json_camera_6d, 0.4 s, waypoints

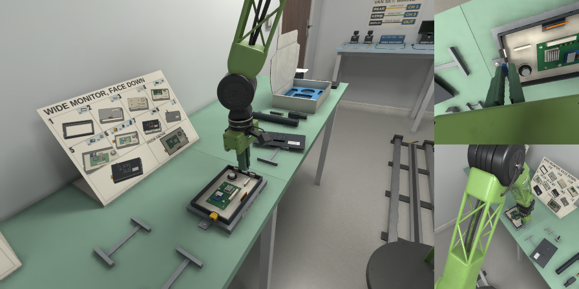R 81 72 652, 13 86 49, -58 47 -67, 10. Base. Camera 1246, -8 -85 -52
{"arm": {"position": [0.081, 0.072, 0.652], "rotation": [0.806, 0.198, -0.558, -0.578, 0.469, -0.668], "gripper": 0.010}, "base": [0.000, 0.000, 0.000]}

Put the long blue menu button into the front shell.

{"arm": {"position": [0.082, 0.077, 0.655], "rotation": [0.806, 0.197, -0.558, -0.577, 0.469, -0.668], "gripper": 0.006}, "base": [0.000, 0.000, 0.000]}
